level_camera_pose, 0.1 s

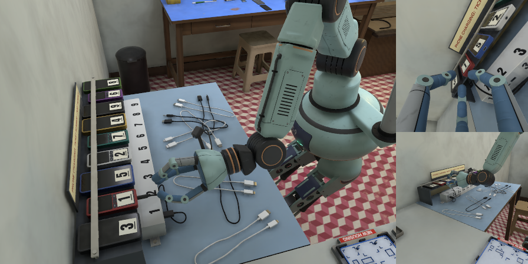R -84 528 423, -95 17 -25, 17 98 5, 27, tips 0 -21 147, 19 11 147, -19 11 147. Base. Camera 672, 0 66 75, 100 0 0
R479632356405517475517598505027t500500500i500500500m500500500 B500500500

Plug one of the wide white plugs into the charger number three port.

R483625357405517475517598505027
